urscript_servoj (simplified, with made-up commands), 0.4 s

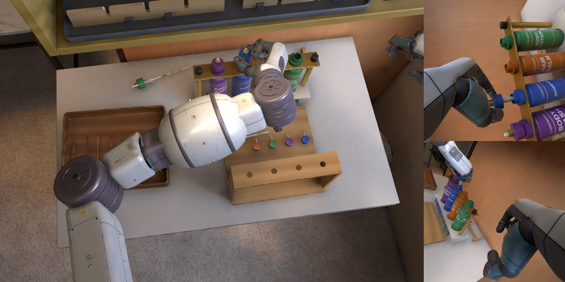R joints 117 79 -100 93 129 -39 -49, 737 -471 269, 23 21 -95, 70 64 31, 28, tips 24 24 133, 25 91 135, 9 54 93. L joints 91 17 -75 101 9 -83 5, 823 -83 261, 65 53 -55, -64 77 -1, 15, tips 22 -33 153, 23 -81 155, 9 -56 78. Torso joints 481. Base. Camera 263 77 1195, 33 -4 -94, -13 -99 0
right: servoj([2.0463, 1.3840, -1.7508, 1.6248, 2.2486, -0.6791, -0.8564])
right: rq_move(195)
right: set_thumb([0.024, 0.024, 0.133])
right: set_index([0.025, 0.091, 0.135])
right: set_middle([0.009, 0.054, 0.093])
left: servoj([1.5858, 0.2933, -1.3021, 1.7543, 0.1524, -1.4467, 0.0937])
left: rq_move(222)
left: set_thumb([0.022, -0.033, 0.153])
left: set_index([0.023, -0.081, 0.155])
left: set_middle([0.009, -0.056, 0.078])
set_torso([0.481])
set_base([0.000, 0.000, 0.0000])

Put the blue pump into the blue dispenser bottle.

right: set_thumb([0.024, 0.025, 0.133])
right: set_index([0.024, 0.092, 0.135])
left: servoj([1.5647, 0.2954, -1.3111, 1.7485, 0.1300, -1.4294, 0.1038])
left: rq_move(255)
left: set_thumb([0.023, -0.041, 0.152])
left: set_index([0.024, -0.074, 0.153])
left: set_middle([0.009, -0.055, 0.078])
